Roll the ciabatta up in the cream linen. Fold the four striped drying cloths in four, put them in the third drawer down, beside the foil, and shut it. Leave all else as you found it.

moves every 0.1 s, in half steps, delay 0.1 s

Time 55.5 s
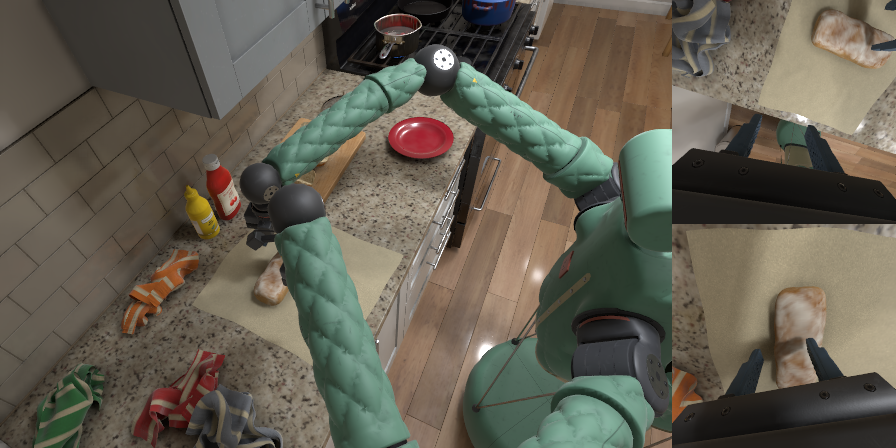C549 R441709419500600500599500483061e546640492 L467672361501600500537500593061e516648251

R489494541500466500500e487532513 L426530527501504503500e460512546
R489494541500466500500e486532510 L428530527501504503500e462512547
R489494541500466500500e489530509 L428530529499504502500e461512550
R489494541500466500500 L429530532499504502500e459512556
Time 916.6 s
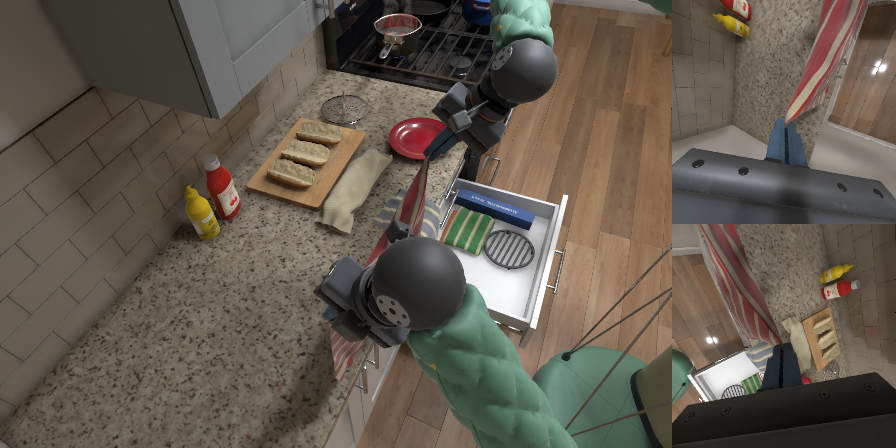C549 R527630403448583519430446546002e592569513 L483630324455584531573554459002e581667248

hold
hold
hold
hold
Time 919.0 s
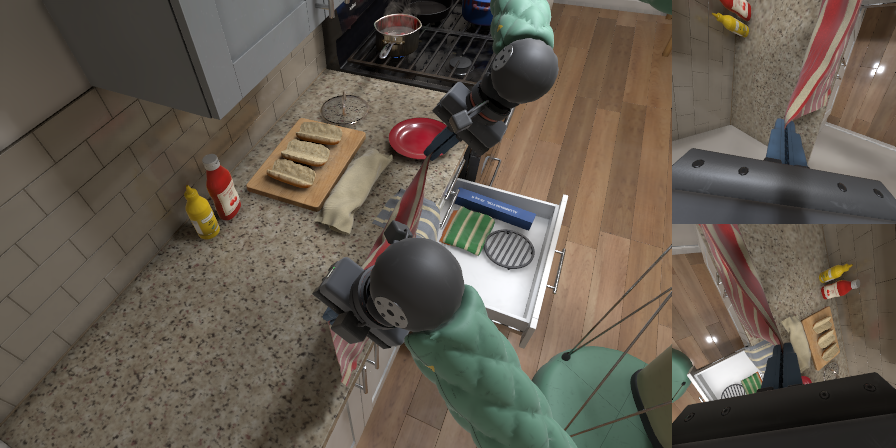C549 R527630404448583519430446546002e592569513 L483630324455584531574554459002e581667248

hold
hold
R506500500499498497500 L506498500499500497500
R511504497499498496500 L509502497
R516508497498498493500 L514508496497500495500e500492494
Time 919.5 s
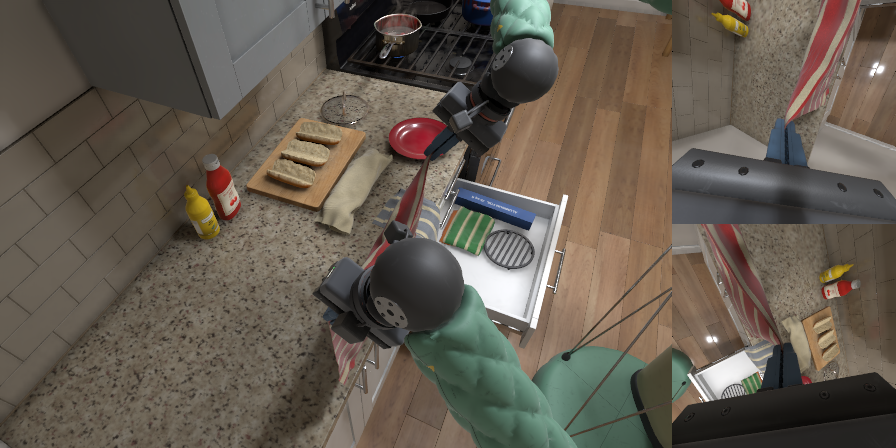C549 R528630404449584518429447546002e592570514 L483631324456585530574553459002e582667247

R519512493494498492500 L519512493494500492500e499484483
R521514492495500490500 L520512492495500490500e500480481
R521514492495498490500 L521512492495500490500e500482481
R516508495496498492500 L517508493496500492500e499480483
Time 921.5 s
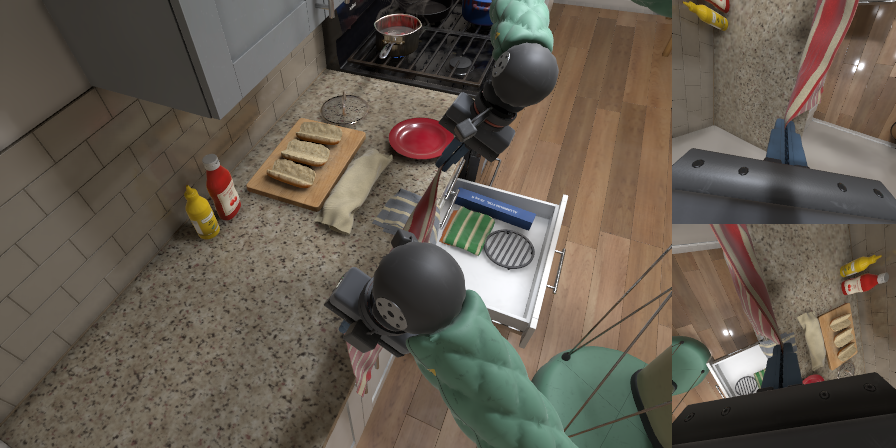C549 R533635401457589513424456547002e592573514 L488635321464590526578544456002e583661239

R504500501 L504500501
R504508501e497516497 L504508501e494512511
R503522503e497530497 L502522501e493526510
R501536503e495544496 L502534501e493538510
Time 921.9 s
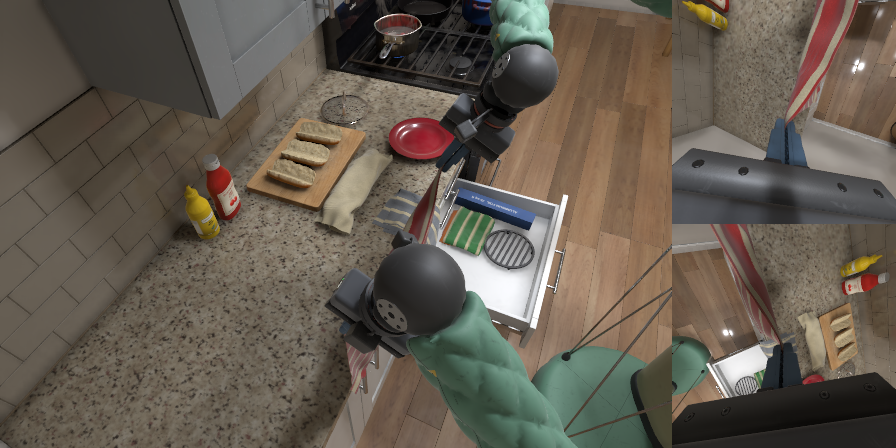C549 R533637401457589513424456547002e592575514 L489637321464590526578544456002e583664239

R502544501e493552496 L502542501e495544509
R502550501e493556496 L504548501e498546508
R504548501e495554496 L504548501e498546508
R504540501e495550496 L504540501e495542509
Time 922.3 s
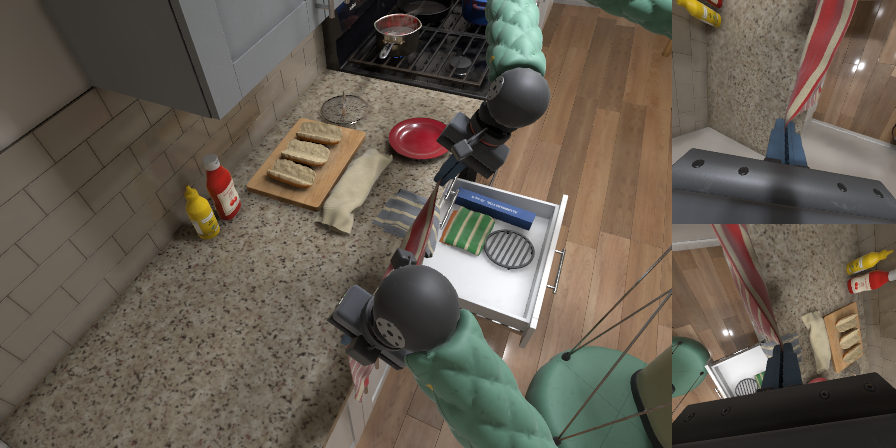C549 R533648401457589513424456547002e591585514 L488648321464590526578544456002e584674239

R504536501e495548496 L504536501e493540510
R504536501e495548496 L504536501e493540510
R504538501e495550496 L502538501e493542510
R502538501e495550496 L501538503e493540510
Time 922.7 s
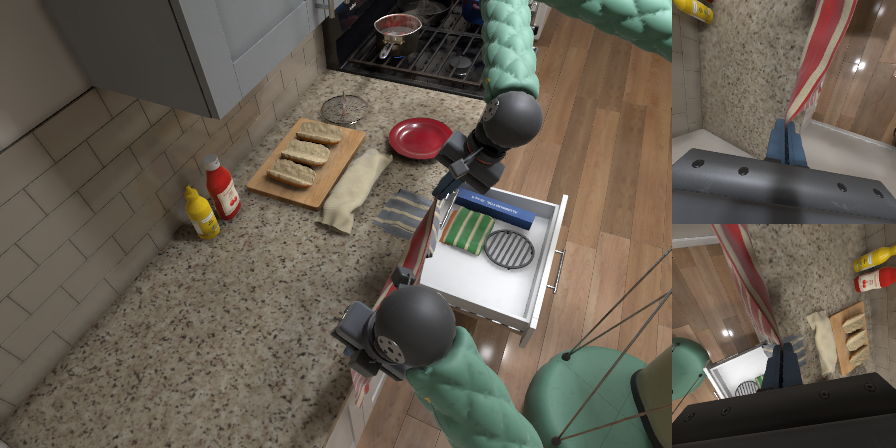C549 R533657401457589513424456547002e592594514 L489657321464590526578544456002e584683239

R502538501e495550496 L501538503e493542510
R502538501e495548496 L502536501e493540508
R504540501e495550496 L504538501e495542509
R504536501e495548496 L504536501e495542509
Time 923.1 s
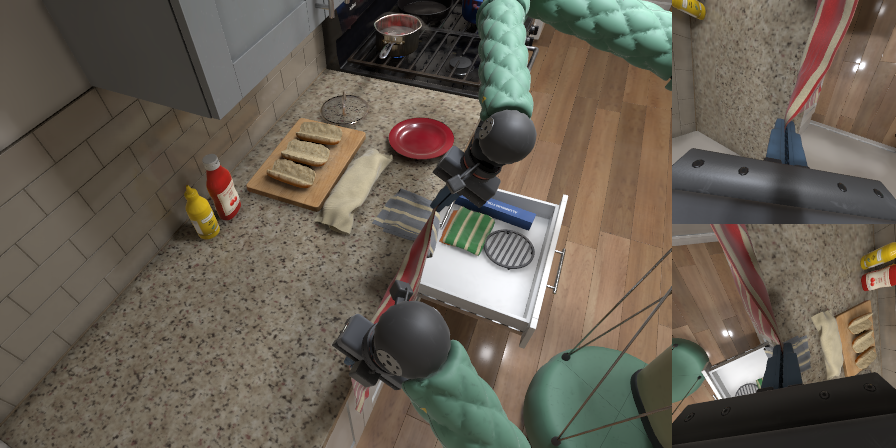C549 R533666401457589513424456547002e591604514 L488667321464590526578544456002e584692239

R502530501e495544496 L504530501e493538510
R502522501e497538497 L504520501e488532511
L502508501
R504500501
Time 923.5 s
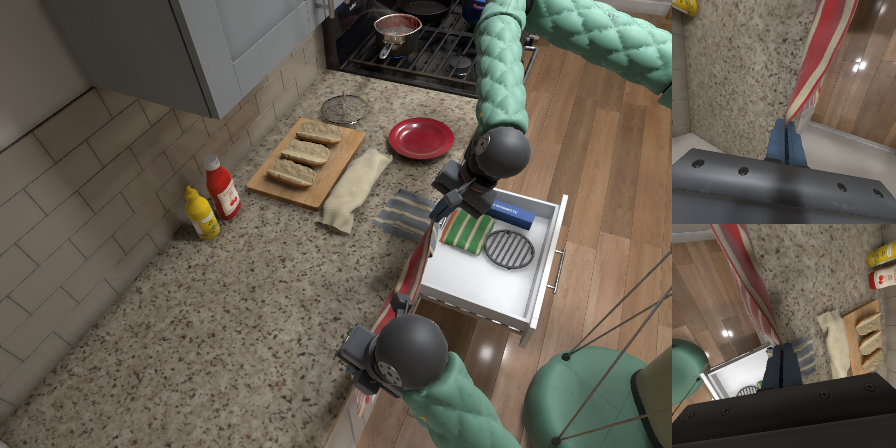C549 R533672401457589513424456547002e592610514 L488673321464590526578544456002e583699239

hold
hold
hold
hold
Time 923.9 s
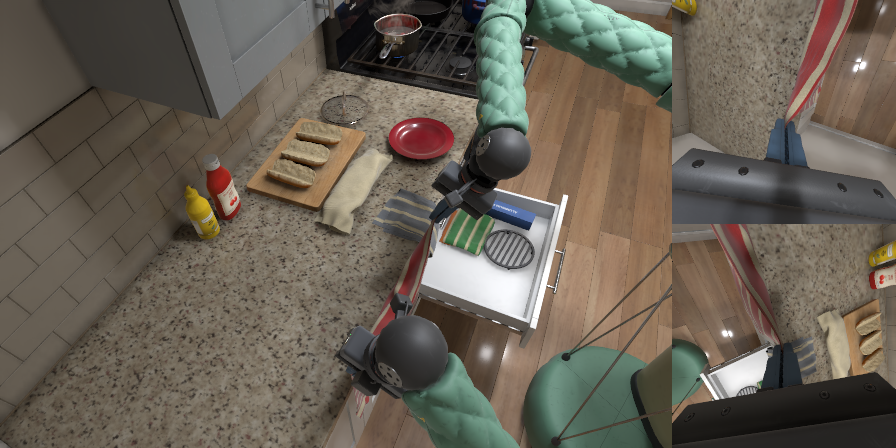C549 R533672401457589513424456547002e592610514 L488673321464590526578544456002e583698239

R502498501
hold
L504496501
hold
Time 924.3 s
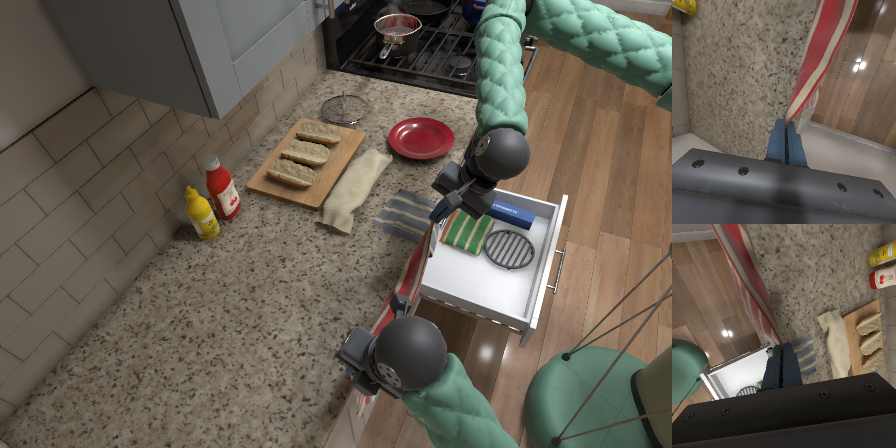C549 R533672401457589513424456547002e592610514 L488673321464590526578544456002e583698239

R502498501 L501498503
R496504505 L496504505e492494506
R490512512499500497500 L491510510499500497500e489484501
R480520517 L481518515499500496500e487478502
R471524520497500497500 L471524520499498496500e482486515
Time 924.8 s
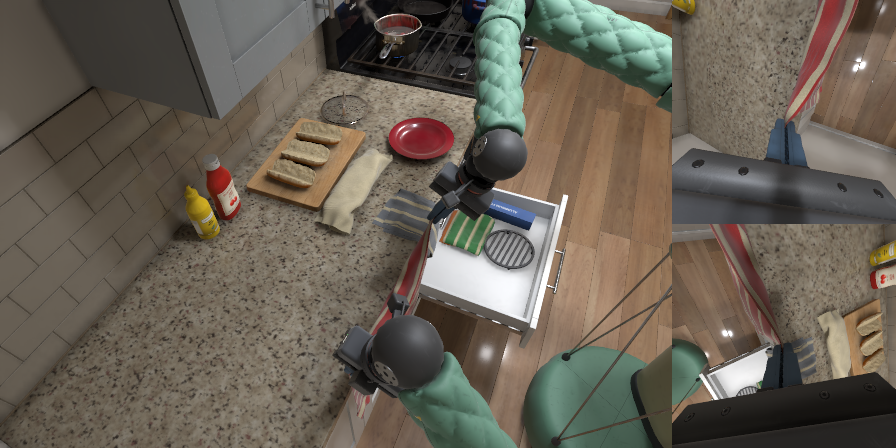C549 R531674403458590513423457548002e592612515 L486675323465590525579543456002e582695238

R465526524497498497500 L465526523497498495500
R464526526496498494500 L462526526496500494500
R462522526494500492500 L462522526496500492500
R460520525494500492500 L463520524494500492500
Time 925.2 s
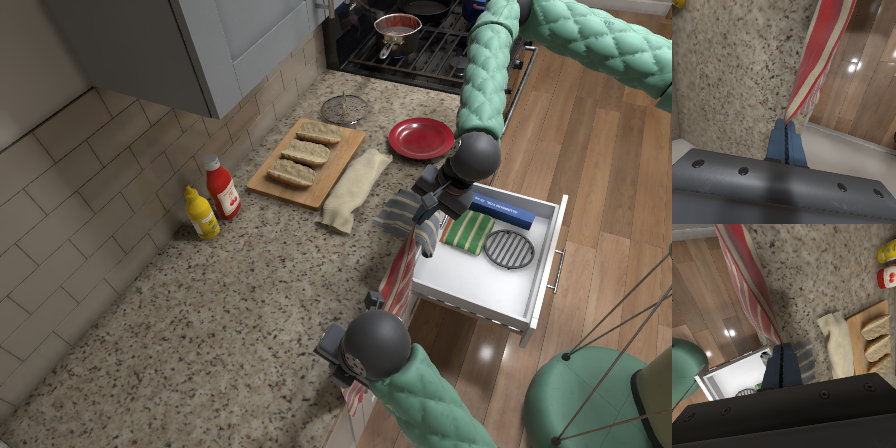C549 R522681408462592510421463549002e593617518 L477682328470593523581538455002e577694244

R459520523494498492500 L461518523494500492500
R459518523495498490500e493518496 L459516525494500492500
R459518525495498490500 L459518525495500490500
R459518525494498492500 L461518523495500490500
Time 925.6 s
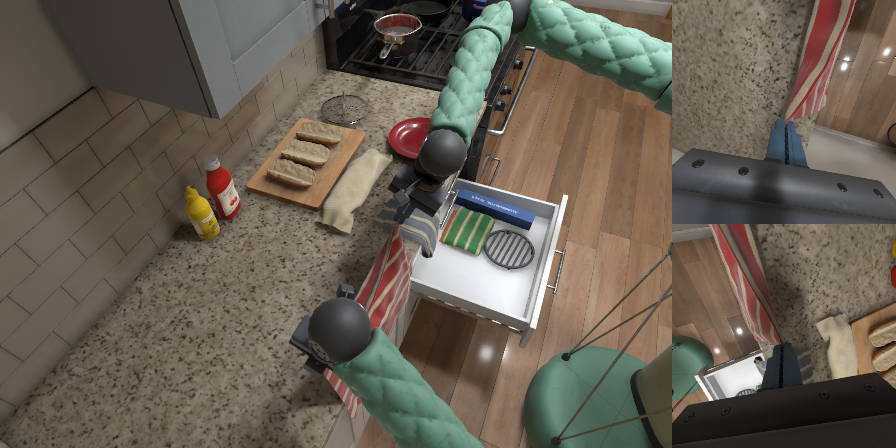C549 R513686413468595506418470549002e593620519 L469686333476595520583531454002e570690254

R461520523496500494500 L461518523496498494500
R461522523497500495500 L459520523497498497500
R461522523497500495500 L459522523497500497500
R462522521497500495500 L460524521497500495500
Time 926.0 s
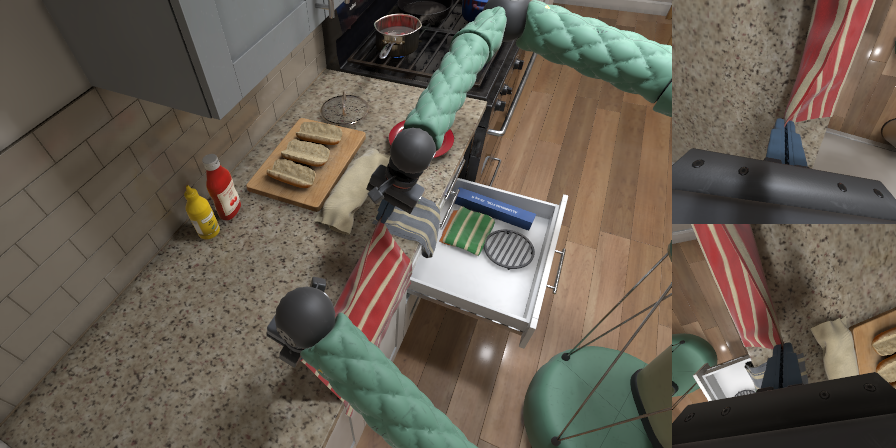C549 R504691418473596503417475549002e593625519 L459691338481597517585525453002e565687263

R460524521e481520481 L461524523497500495500
R460524521499498497500e481520481 L462524521497500497500
R461524523497498497500e481524481 L464524522497500497500
R461524523497500497500e480524479 L462522519
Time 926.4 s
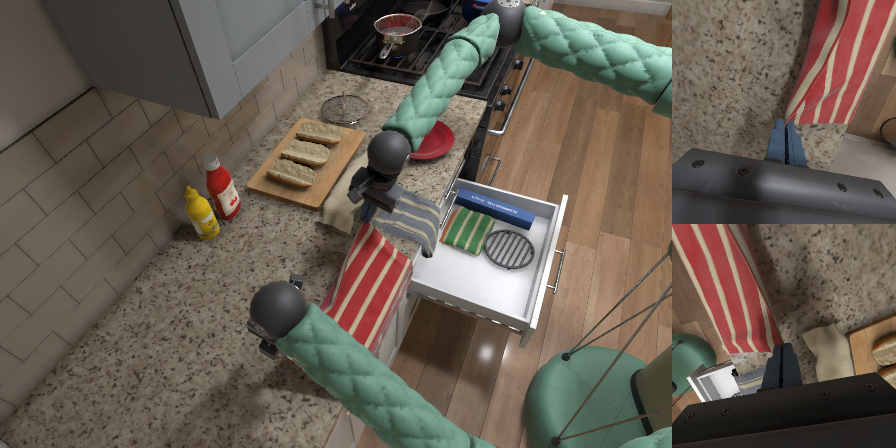C549 R495697424476597501416479549002e591628518 L450698343484598515586521453002e561684273

R460524521499500497500 L464522520498500499500
R460522521 L467524519
R459524523 L467524519501500498500
R462524521499500497500 L467522517501500498500
